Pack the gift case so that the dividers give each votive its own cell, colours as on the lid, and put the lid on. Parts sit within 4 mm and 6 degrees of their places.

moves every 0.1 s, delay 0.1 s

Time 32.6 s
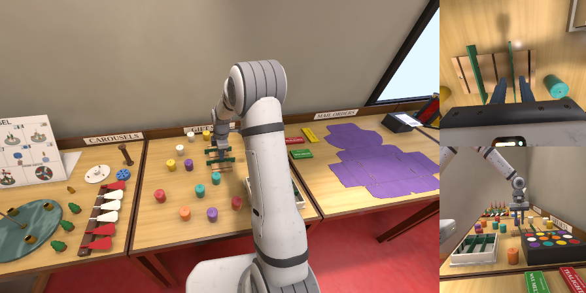C543 R503661404500600500518500402024e519541336

R500513499
R500519499
R500519500
R500513500
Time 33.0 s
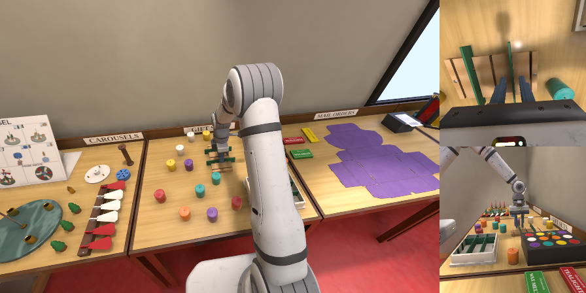C543 R503667403500600500518500402024e518543338

R500507500500500500476
R500503500
hold
hold
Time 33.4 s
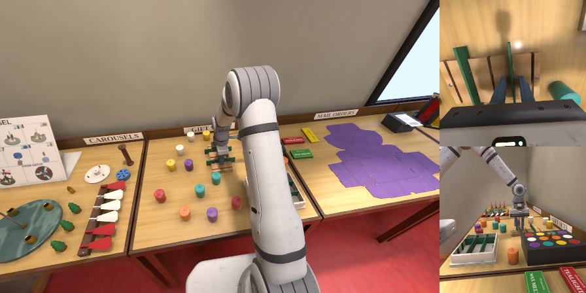C543 R503670404500600500518500402019e518545340

hold
hold
hold
hold
R500498500
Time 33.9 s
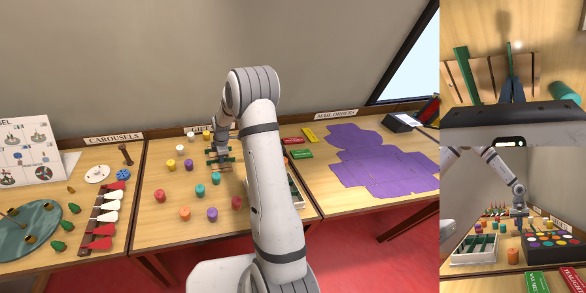C543 R503670404500600500518500402003e518545340

R500491500
R501483499500499500500
R505476495500496500500
R512474491500491499500
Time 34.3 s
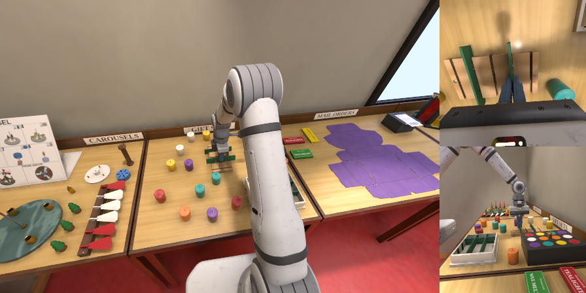C543 R504664403500600500520500402003e519541336

R524474483501481499500
R535478474501472499500
R544485467501466499500
R549492463501461499500
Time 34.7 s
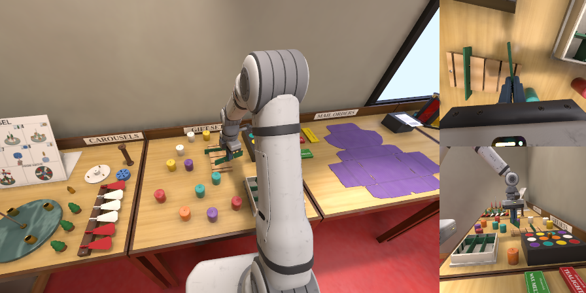C543 R515655395501600502549501413003e524534328

R551497462502459499500
R551500461502459498500
R550501461502458498500
R550501463501459498500
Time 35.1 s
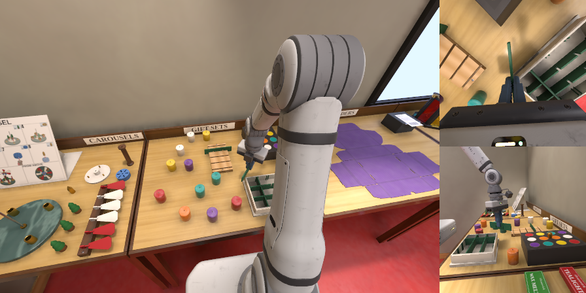C543 R539654377500600506593502463003e536524313

R547501465501462498500
R541502469501466499500
R529505478501475499500
R519506487501485499500
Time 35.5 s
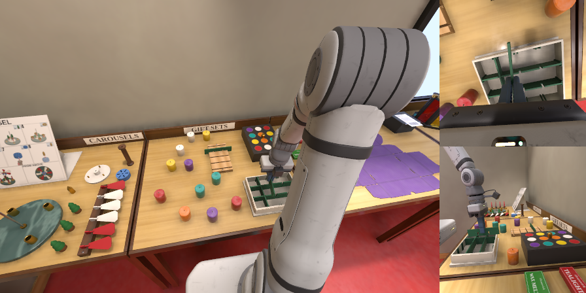C543 R555655365499600508600501507003e542522306

R509505494500493499500
R503501498
hold
hold
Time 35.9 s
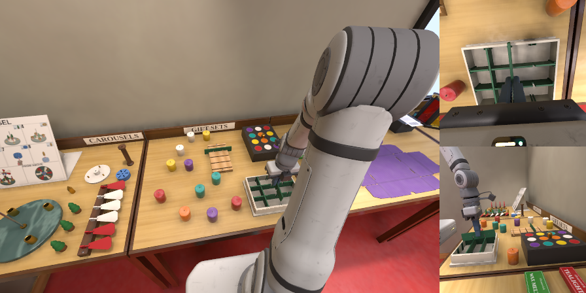C543 R559656362499600508599500516003e544522305

hold
R500501498
R500503496
R501504496
R501504497
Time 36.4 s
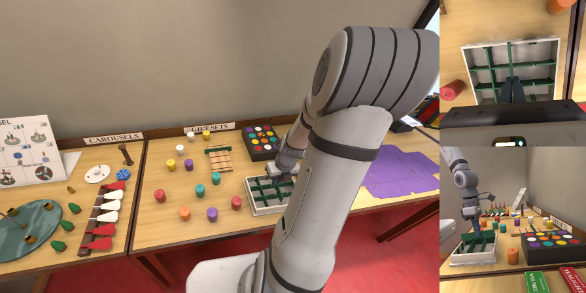C543 R559657361499600508599500516003e544522306

R501504499
R500504500
R500505500
R500505499
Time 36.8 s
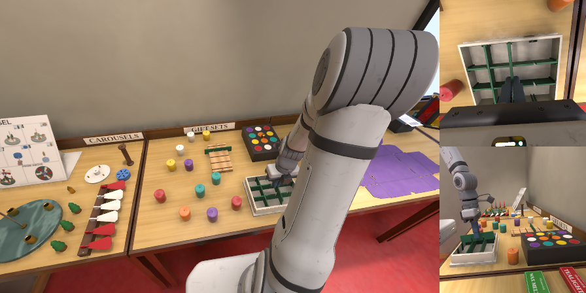C543 R559659361499600508599500516003e545523307

R500504499499500500500
R500503499498500500500
R500503500497499499500
R500503500496500499500
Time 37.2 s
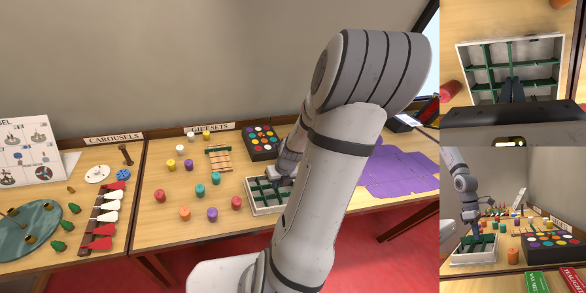C543 R559660360499600507599500516003e545523309

R500503500496500499500
R500503500497500500500
R500504500498500500500
R500505500
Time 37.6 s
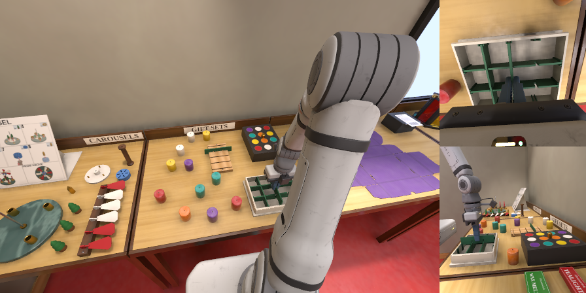C543 R559662360500600501599500516003e546525312

R500506501
R500506501
R500505500
R500505499
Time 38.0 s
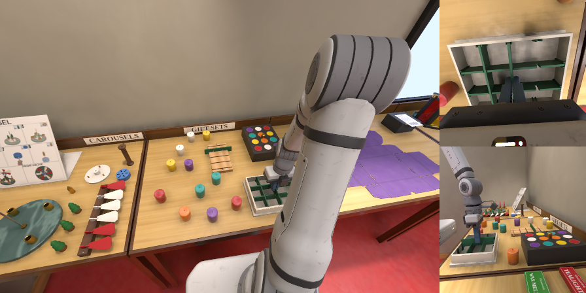C543 R559665361500600501599500516003e546526314

R500505500
R500506501
R500506500
R500505500
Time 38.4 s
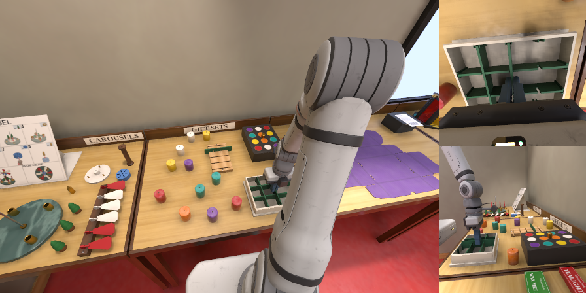C543 R559667361500600501599500517003e547527316

R500503500
hold
hold
hold
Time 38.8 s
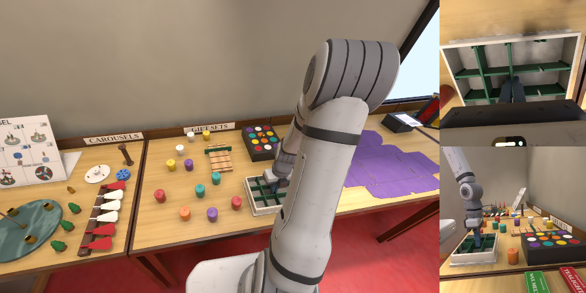C543 R559668361500600501599500516003e547528318

R500499500500500500521
hold
hold
hold
hold
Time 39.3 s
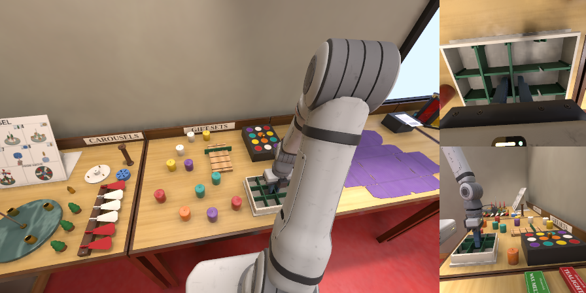C543 R559668361500600501599500516024e547528317

hold
R500496500
R500489500
R497483503500503500500
R491481509500507500500
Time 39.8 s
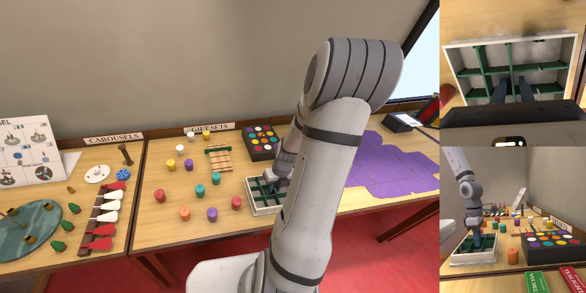C543 R559665361500600501599500516024e546526314

R482484519500513500500
R472490530500521500500
R464495539499527500500
R459499544499531500500
